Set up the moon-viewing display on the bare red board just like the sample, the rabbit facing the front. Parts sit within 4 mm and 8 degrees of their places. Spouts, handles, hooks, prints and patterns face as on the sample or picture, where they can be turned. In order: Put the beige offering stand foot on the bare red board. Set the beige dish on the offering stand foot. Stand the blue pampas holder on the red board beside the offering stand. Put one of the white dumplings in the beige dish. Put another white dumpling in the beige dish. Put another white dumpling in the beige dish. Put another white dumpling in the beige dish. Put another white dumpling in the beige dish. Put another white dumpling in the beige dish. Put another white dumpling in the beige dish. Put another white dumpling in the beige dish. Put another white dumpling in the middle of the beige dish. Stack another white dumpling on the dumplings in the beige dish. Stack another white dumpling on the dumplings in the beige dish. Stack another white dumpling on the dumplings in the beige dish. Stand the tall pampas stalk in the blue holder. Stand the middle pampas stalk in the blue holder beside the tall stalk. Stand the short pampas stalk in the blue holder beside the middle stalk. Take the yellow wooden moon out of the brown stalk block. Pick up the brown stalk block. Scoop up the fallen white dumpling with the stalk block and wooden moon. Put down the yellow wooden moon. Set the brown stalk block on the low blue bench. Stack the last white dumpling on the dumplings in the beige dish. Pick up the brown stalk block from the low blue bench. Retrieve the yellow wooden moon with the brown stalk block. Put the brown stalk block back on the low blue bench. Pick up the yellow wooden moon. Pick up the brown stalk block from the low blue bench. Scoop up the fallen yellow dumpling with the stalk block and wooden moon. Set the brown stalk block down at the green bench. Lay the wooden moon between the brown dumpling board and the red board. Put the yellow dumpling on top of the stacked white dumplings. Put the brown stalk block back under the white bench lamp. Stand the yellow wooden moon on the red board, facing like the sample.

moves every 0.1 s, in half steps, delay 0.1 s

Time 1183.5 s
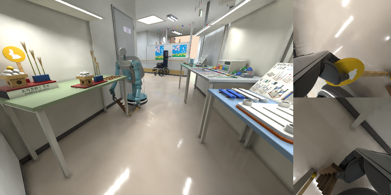C522 R359695699576560474445580522007t514532624i519553625m504555625e348605766 L461710660455562564418442499003t517466624i525449625m504446625e467604671

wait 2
L498500500
R500500500498502498500 L498500502
R502500498 L495502503
R504500499500502498500 L493502503
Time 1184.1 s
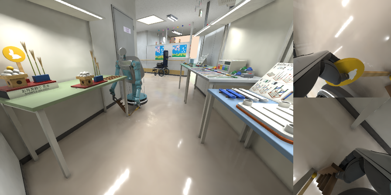C522 R359696699576559473445580523007t514532624i519553625m504555625e348605766 L461710661455562564418442499003t517466624i525449625m504446625e467604671

R505500497500502498500 L492502500500500502500
R504500499 L493502503
R504500499498502498500 L493502503
R504500499 L493502503
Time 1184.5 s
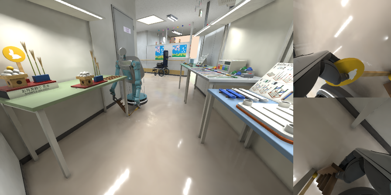C522 R360696699575560472445580524007t514532624i519553625m504555625e349605766 L459711661454562564419442499003t517466624i525449625m504446625e466604671

R504500499500502498500 L496500501
L496500501
R504500499
L496500501
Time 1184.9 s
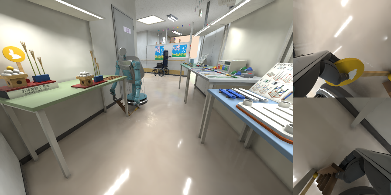C522 R361696699575560471446580524007t514532624i519553625m504555625e350605766 L458711662454562564419442499003t517466624i525449625m504446625e465605671

R502498498t503534484i500483492
R502498498
L498500500
R504498499i498485493 L496500501
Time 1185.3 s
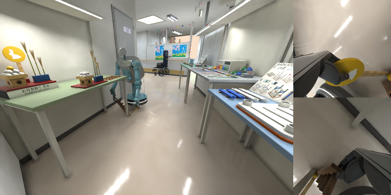C522 R362696698575560471446580524007t513532624i522552625m504555625e350605766 L458711662454562564419442499003t517466624i525449625m504446625e465605671

hold
R504500499 L498500502
Rt505533484i501482491
R502498500 L498500500
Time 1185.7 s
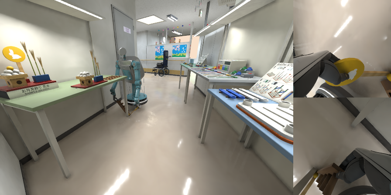C522 R362696698575560471446580524007t512532624i518553625m503555625e350605765 L457711662454562564419442499003t517466624i525449625m504446625e465605671

hold
Ri498485493m501492496
Ri497486494
hold
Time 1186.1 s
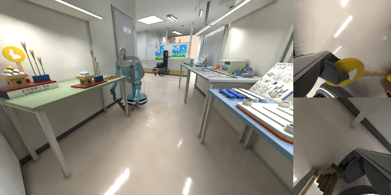C522 R362696698575560471446580524007t513532624i520553625m504556625e350605766 L457711662454562564419442499003t517466624i525449625m504446625e465605671

Rt505533485i501482492
hold
L500498500
R502500500 L500496500
